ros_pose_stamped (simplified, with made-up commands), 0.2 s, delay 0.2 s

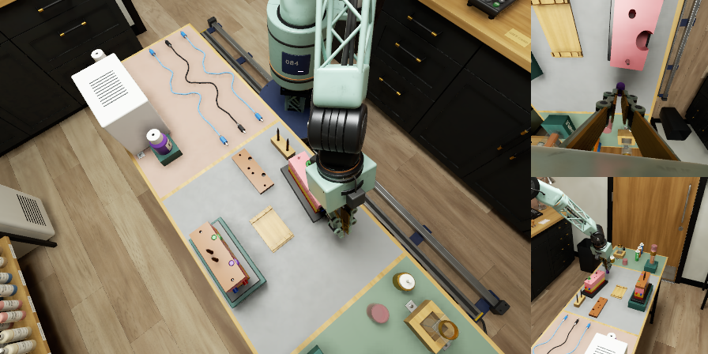R 880 225 91, 29 23 -93, -64 77 0, 10. Base. Camera 1054 95 815, -36 -12 -93, -19 98 -6
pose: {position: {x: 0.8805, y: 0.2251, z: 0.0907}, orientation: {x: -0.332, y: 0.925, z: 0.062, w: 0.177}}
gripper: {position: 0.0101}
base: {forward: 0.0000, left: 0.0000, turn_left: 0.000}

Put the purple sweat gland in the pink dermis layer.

pose: {position: {x: 0.8397, y: 0.2018, z: 0.1721}, orientation: {x: -0.332, y: 0.925, z: 0.062, w: 0.174}}
gripper: {position: 0.0005}
base: {forward: 0.0000, left: -0.0001, turn_left: 0.000}
